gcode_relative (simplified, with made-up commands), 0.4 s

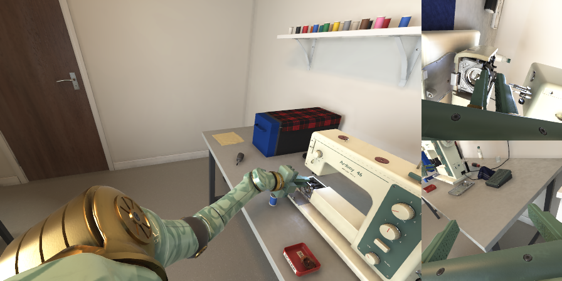R 296 -452 157, 79 55 -26, 57 -82 0, 106. L 716 419 90, 95 -20 -22, 22 -5 97, 12. Base. Head 63 27. Camera 145 81 554, 41 79 -46, 89 -46 0

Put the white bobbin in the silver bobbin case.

T2 G91 G1 X-17.1 Y3.0 Z3.2 A1.6 B5.9 C0.0 S12.0
